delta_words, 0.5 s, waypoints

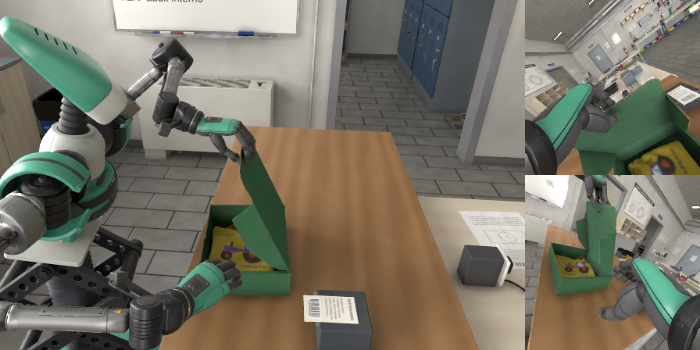R -100 632 645, 13 83 54, 60 -50 62, 69, tips 15 5 124, 21 89 126, 4 89 125, -12 90 122, -28 90 109. L -43 483 923, 50 86 -11, -86 51 8, 0, tips 16 -45 122, 21 -58 125, 4 -58 125, -13 -57 121, -28 -56 110. Base. Camera 1597, 0 49 87, 100 -1 0

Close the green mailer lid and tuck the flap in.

R right 32 up 3 away 3 tipnear 2 ccw 6 tipright 1 close 6t500505500i500497500m500498500r500497500l500499500 L right 3 up 1 near 1 ccw 2 tipleft 1 open 1t501487494i499511496m500502499r501500500l501502499 B500500500
